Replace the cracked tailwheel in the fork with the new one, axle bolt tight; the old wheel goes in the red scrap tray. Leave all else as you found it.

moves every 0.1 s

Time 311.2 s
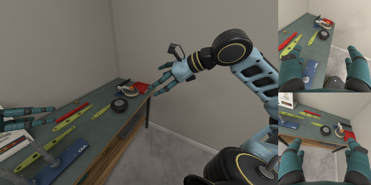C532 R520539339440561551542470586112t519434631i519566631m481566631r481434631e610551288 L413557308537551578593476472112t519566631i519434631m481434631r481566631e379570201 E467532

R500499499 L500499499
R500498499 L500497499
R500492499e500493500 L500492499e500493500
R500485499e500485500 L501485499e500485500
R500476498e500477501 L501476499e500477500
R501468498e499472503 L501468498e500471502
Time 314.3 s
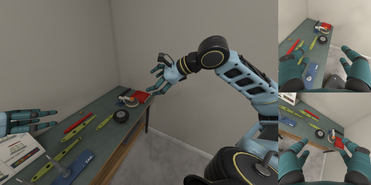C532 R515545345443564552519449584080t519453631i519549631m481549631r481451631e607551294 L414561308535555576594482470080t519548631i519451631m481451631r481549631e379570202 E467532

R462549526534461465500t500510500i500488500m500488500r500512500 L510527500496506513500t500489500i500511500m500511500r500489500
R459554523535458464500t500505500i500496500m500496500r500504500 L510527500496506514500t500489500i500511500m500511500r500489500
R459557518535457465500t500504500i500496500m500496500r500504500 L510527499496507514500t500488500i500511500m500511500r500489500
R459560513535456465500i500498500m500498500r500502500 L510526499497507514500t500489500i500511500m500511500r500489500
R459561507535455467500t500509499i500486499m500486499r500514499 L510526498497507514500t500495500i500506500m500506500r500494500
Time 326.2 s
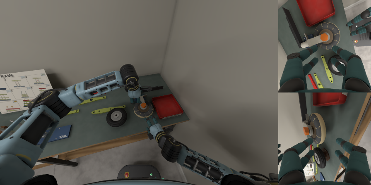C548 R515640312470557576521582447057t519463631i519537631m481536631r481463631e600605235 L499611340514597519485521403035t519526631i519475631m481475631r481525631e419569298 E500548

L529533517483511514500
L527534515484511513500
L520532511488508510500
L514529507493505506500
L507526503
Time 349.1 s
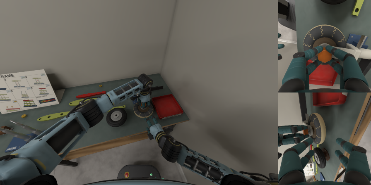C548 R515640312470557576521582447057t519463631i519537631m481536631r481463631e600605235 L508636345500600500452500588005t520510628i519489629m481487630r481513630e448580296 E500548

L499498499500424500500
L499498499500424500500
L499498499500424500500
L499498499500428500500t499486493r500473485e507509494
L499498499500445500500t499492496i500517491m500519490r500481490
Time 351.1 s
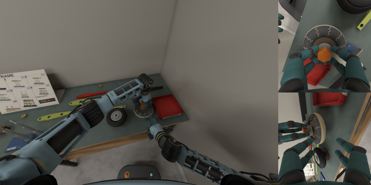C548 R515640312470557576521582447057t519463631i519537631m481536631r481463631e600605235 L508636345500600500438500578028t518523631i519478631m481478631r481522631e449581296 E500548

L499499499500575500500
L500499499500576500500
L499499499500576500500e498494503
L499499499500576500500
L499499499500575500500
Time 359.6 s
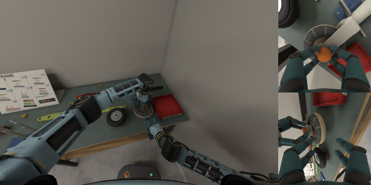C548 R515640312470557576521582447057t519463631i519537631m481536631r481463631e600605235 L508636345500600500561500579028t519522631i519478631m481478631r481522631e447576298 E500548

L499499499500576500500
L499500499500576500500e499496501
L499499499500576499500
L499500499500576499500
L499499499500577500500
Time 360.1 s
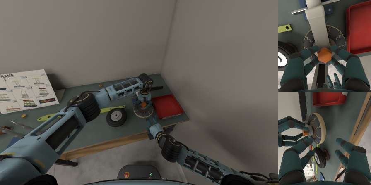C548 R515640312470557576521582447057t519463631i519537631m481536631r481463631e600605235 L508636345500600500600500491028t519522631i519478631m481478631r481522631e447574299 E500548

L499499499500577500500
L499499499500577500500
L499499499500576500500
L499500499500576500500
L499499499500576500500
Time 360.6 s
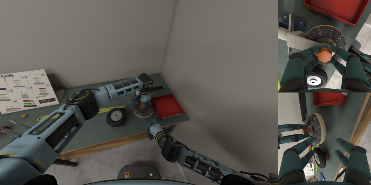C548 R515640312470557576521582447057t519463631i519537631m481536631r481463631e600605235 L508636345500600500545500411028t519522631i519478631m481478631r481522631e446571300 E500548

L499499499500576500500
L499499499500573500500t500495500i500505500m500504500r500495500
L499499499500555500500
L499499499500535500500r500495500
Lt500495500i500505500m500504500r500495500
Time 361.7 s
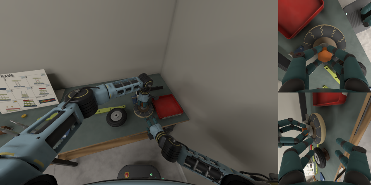C548 R515640312470557576521582447057t519463631i519537631m481536631r481463631e600605235 L508636345500600500457500410009t519513630i519487630m481487630r481513630e446569301 E500548

L499499499500478500500t499486494i500522489m500520490r500478489
L499498499500456500500i500521490m500518491e501506498
L499498499500438499500t499487495i500520490
L499498499500429499500t499486494i500522489m500520490r500477489
L499498499500426499500t499484492i500525486m500523487r500475486
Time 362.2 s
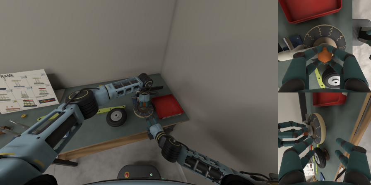C548 R515640312470557576521582447057t519463631i519537631m481536631r481463631e600604235 L508636345500600500509500400009t519512630i519488630m481488629r481513630e446571300 E500548

L500498499500424500500t499483491i500527484m500525486r500472484
L500498499500424500500t499482491
L500498499500424500500t499483492
L500498499500424500500i500527484m500526485r500472483
R500500499501500500500 L500498499500424500500
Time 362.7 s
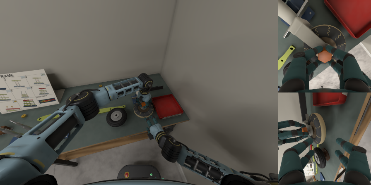C548 R515640312470557576521582447057t519463631i519537631m481536631r481463631e600604235 L508636345500600500589500454005t520510629i519488630m481488629r481512630e446572300 E500548

R500502502504500501500 L500498499500424500500t498486493i500526485m500525486r500473484
R501505503507500503500 L500498499501424500500i500525486m500524487r500474485e502508497
R501507505510500504500 L500497499500423500500t498487494i500524487r500474486
R502508505511500505500 L500497499500423500500m500523488r500475486
R502508505512500505500 L500497499500424500500t498488494
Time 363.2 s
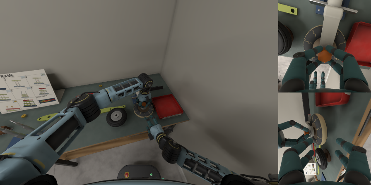C548 R516642314468550581518587454057t519463631i519537631m481536631r481463631e600605232 L508636345500600500586500551005t520509629i519488630m481488630r481512630e447575299 E500548

R502508505512500505500 L500497499500424500500i500523487m500522488r500476487
R501509504512500504500 L500497499500424500500
R501509505512500504500 L499497499500424500500t498489495i500522488m500521489e504509496
R501509505512500504500 L499497499500424500500
R501509505512500505500 L499497499500424500500
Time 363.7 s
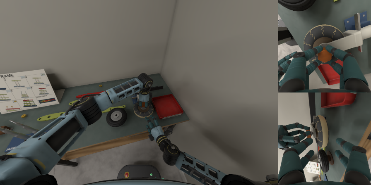C548 R516644316465534587513594468057t519463631i519537631m481537631r481463631e597606227 L508635345500600500503500600005t520510629i519488630m481488630r481512630e447578297 E500548

R501509505512500505500 L499497499500424500500
R501510504511500505500e486507490 L499497499500424500500r500477488
R501510504511500504500e487506496 L499497499500424500500i500522489
R501510504511500504500e489506501 L499497499500424500500
R501509505512500504500 L499497499500423500500
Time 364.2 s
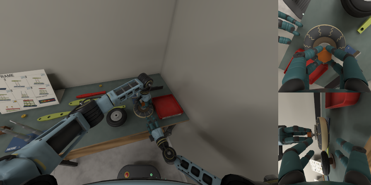C548 R517648319464518591506598483057t519463631i519537631m481537631r481463631e592609224 L508635345500600500417500556005t520510629i519488630m481488630r481513630e449581296 E500548

R501508505512500504500 L499499499500427500500
R500505503509499503500 L499500499500446500500
R499502502505499502500 L499499499500468500500
R499500500 Li500521489m500520490r500478489
R499500499
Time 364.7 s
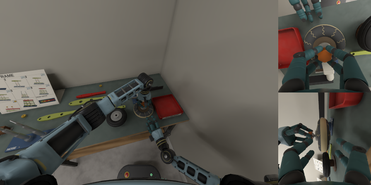C548 R517650320463507593503600494057t519463631i519537631m481537631r481463631e591610228 L507635345500600500400500493005t520510629i519488630m481488630r481513630e450583294 E500548

Lt498494497i500514493m500513494r500485493
hold
L500498499
L500493499t498492497i500516493m500515493r500483492
R499499501 L499485499t499491496i500518492m500516492r500481491
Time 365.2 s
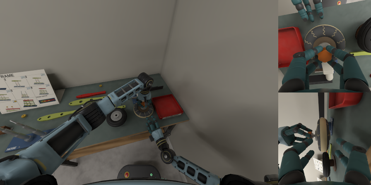C548 R518650320463507593503600493057t519463631i519537631m481536631r481463631e591610228 L508634345500600500400500492006t520510629i519488630m481488630r481513630e450583294 E500548

R495499509 L499477499i500518491m500517492r500480491
R491499518 L499471499
R488499526 L499468499t498490496i500519491m500518491r500479490
R487499529 L499466499t498489495i500522489m500520490r500477488
R488499527 L499466499t498487494i500524487m500523488r500474486e502490504
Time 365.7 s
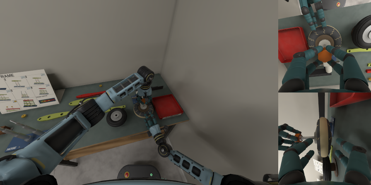C548 R514650328463507593503600494057t519463631i519537631m481537631r481463631e587612232 L508623345500600500400500492005t520510629i519488630m481488630r481513630e449580296 E500548

R490499522 L499467499t498486493i500525486m500524487r500473485
R492499517 L499475498t498487494r500474486
R494499514 Li500524487m500522488r500475486
R496499509
R497499505 Lt498488494i500523488m500521489r500476487
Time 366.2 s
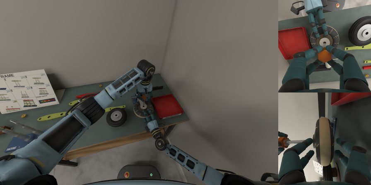C548 R512650335463507593503600494057t519463631i519537631m481536631r481463631e583614236 L508616345500600500400500492005t520510629i519488630m481488629r481513630e450577297 E500548

hold
hold
hold
Rt500505500i500495500m500495500r500505500
hold
Rt500505500r500505500
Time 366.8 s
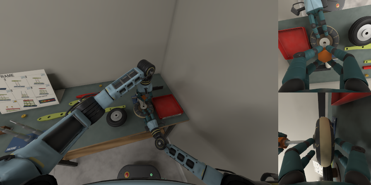C548 R512650335463507593503600493050t519467631i519533631m481533631r481466631e583614237 L508616345500600500400500492005t520510629i519488630m481488629r481513630e450577297 E500548

Rt500505500i500495500m500495500r500505500
Rt500505500i500495500m500495500r500505500 L499499499
Rt500505500i500495500m500495500r500505500
Rt500505500i500494500m500494500r500505500
Rt500505500i500494500m500494500r500505500
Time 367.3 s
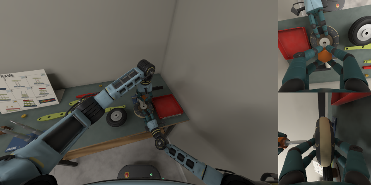C548 R512650335463507593503600493037t519474631i519527632m481527631r481473631e583614237 L508616345500600500400500492005t520510629i519488630m481488629r481513630e450577297 E500548

Rt500505500i500494500m500494500r500505500
Rt500500499i500499500m500499500r500505500
Rt500507498i500488497m500488497r500511497
Rt500521492i500469486m500469486r500530487
Rt500532485i500454472m500454472r500544473
Rt500534483i500452468m500452468r500547470
R500500497t500533484
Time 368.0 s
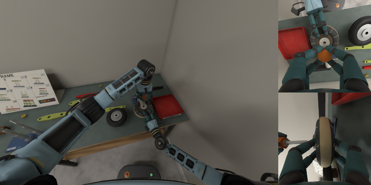C548 R512650335463507593503600494031t519477630i519524631m481524631r481477631e583614236 L508616345500600500400500492005t520510629i519488630m481488629r481513630e450577297 E500548

R502500491t500532484
R504499485
R505499479
R507499475
R511499470
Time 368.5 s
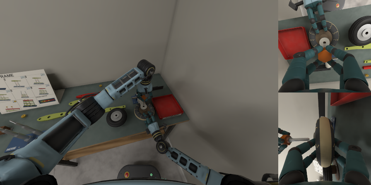C548 R513650330463507593503600493031t518477630i519524631m481524631r481477631e585613233 L508616345500600500400500492005t520510629i519488630m481488629r481513630e450577297 E500548

R517499467501501500500
R527498469501502501500
R536498475501505501500
R543495485501508501500
R545493493500510500500
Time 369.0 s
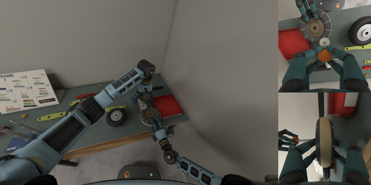C548 R525650320467507594502600493031t518477630i519524631m481524631r481477631e593608227 L508616345500600500400500492005t520510629i519488630m481488629r481513630e450577297 E500548

R540490504497514500500
R532488514493518500500
R525485522490521501500
R520481527489522501500
R518480529488523501500
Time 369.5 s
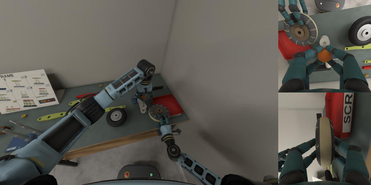C548 R537646327490519598499598481031t518477630i519524631m481524631r481477631e593608221 L508616345500600500400500492005t520510629i519488630m481488629r481513630e450577297 E500548

R517480531488522501500
R517481531487522501500e467518513
R516481532487522501500
R515481532487522501500
R515481532487522501500
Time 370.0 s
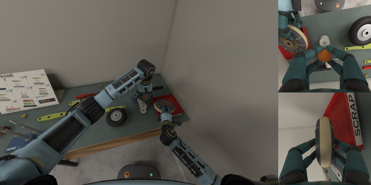C548 R545641339519536591490593465031t518477630i519524631m481524631r481477631e581614225 L508616345500600500400500492005t520510629i519488630m481488629r481513630e450577297 E500548

R515484532487522501500
R514488531488521502500
R514495532489518503500
R514502533490514503500
R514510533491511504500
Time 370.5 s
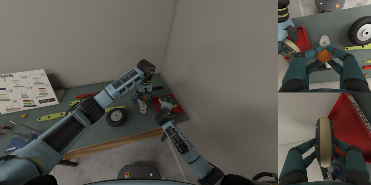C548 R552640351538551577477586454031t518477630i519524631m481524631r481477631e569618240 L508616345500600500400500492005t520510629i519488630m481488629r481513630e450577297 E500548

R513514530492509504500
R510511521495506503500
hold
R501500504
hold
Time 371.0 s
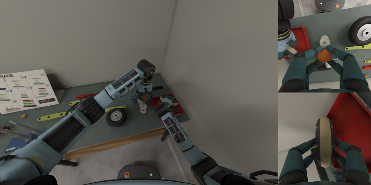C548 R556644358541558570471582450031t518477630i519524631m481524631r481477631e565617249 L508616344500600500400500492005t520510629i519488630m481488629r481513630e450577296 E500548

hold
hold
Rt500531485i500452468
hold
R499496498
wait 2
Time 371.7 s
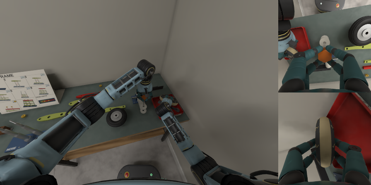C548 R556644358541558570471582450031t518477630i519524631m481524631r481477631e565617249 L508616345500600500400500492005t520510629i519488630m481488629r481513630e450577297 E500548

hold
R499503500
R500509502
R501514503
R502516504t500524490i500461479m500461479r500537480
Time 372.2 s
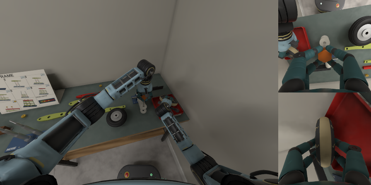C548 R556647359541558570471582450031t518477630i519524631m481524631r481477631e565617250 L508616345500600500400500492005t520510629i519488630m481488629r481513630e450577297 E500548

R502512502t500509498i500485496m500485496r500514496
Rt500499500i500501500m500501500r500499500
Rt500497500i500503500m500503500r500497500
R500500498500500500500t500495500i500504500m500504500r500495500
Rt500486500i500511499m500511499r500486500
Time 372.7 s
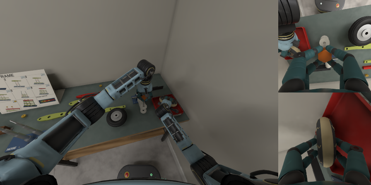C548 R557650360541557571471582451041t518473630i519530632m481531632r481474631e565616251 L508616345500600500400500492005t520510629i519488630m481488629r481513630e450577297 E500548

Rt500489501i500511499m500510499r500488500
Ri500509499m500508499r500491500
R499498499i500505499
Ri500501499
R498498498i500498500m500497500
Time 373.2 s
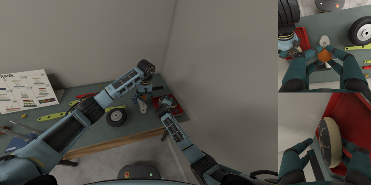C548 R557650360541557571471582451064t518463631i519543630m481544631r481463631e565616251 L508616345500600500400500492005t520510629i519488630m481488629r481513630e450577297 E500548

R497500495498500501500i500496500m500495500
R495502492497500502500i500495500m500493500
R493504489495500503500i500494500m500492500
R493506488493500504500i500494501m500492500
R493508488492500505500i500494501m500493500
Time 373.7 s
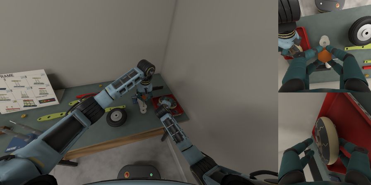C548 R555652357540562568468578446060t518463631i519540631m481540631r481463631e564617250 L508616345500600500400500492005t520510629i519488630m481488629r481513630e450577297 E500548

R494510489491500505500m500493500
R494510490491500505500i500495500
R494509490491500505500m500494500
R494505489492500505500i500496500
R493500488493500504500
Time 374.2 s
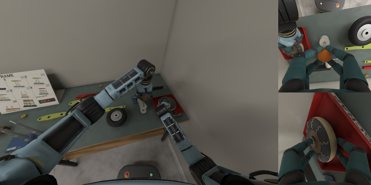C548 R552656353535572560464570438058t518463631i519537631m481536631r481463631e563617249 L508616345500600500400500492005t520510629i519488630m481488629r481513630e450577297 E500548

R494490488
R494480490498500501500
R495473491500500500500e496501497
R495471492501501499500i500500499m500502500
R496478494i500502500m500504500
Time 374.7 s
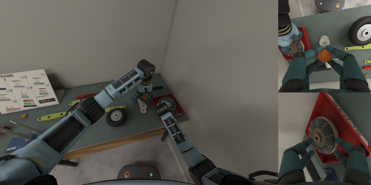C548 R550648350534574558463568437055t518463631i519534631m481534631r481463631e562617248 L508616345500600500400500492005t520510629i519488630m481488629r481513630e450577297 E500548

R498486496
Ri500502500
hold
hold
hold
R489489482505500497500
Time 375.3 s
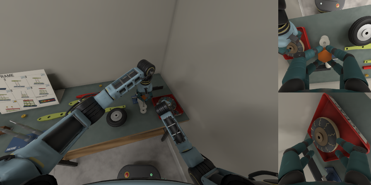C548 R550646349535573559463568437058t518463631i519537631m481537631r481463631e562617248 L508616345500600500400500492005t520510629i519488630m481488629r481513630e450577297 E500548

R478480466509499495500
R470478455513495494500
R467482454514489495500
R467491458513484496500
R467498462513480497500
